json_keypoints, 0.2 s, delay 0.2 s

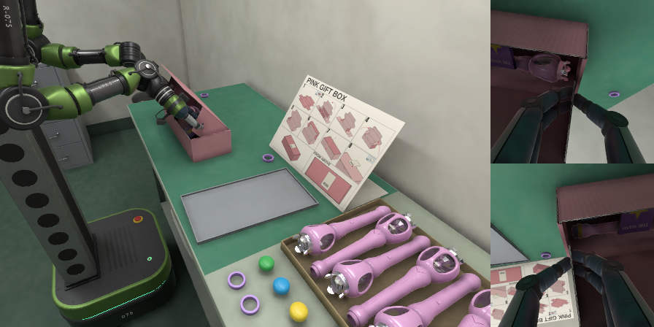R 430 -180 142, 63 6 -78, 0 100 8, 0, tips 0 -7 144, 12 5 145, -12 6 145. L 429 182 143, 63 -6 -78, 0 100 -7, 0, tips 0 7 144, 12 -5 146, -12 -6 145. Base. Camera 159 -1057 628, 37 72 -58, 89 -46 0
{"right": {"points": [354.7, -186.8, 235.0, 430.1, -189.5, 141.2, 430.1, -169.5, 142.7], "thumb": [0.0, -7.3, 143.9], "index": [11.5, 5.1, 145.4], "middle": [-11.5, 5.7, 144.6]}, "left": {"points": [354.0, 189.0, 236.1, 429.3, 192.3, 142.3, 429.4, 172.3, 143.7], "thumb": [0.0, 7.0, 144.1], "index": [11.5, -5.4, 145.7], "middle": [-11.5, -5.7, 144.7]}, "base": [0.0, 0.0, 0.000]}

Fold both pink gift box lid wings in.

{"right": {"points": [354.9, -187.1, 233.5, 429.6, -189.9, 139.1, 429.6, -169.9, 140.6], "thumb": [0.0, -8.3, 143.9], "index": [11.5, 6.2, 145.4], "middle": [-11.5, 6.8, 144.7]}, "left": {"points": [354.0, 189.7, 233.3, 428.8, 193.0, 138.9, 428.8, 173.0, 140.4], "thumb": [0.0, -17.9, 129.1], "index": [11.5, 17.6, 131.7], "middle": [-11.5, 13.5, 135.1]}, "base": [0.0, -0.1, 0.000]}
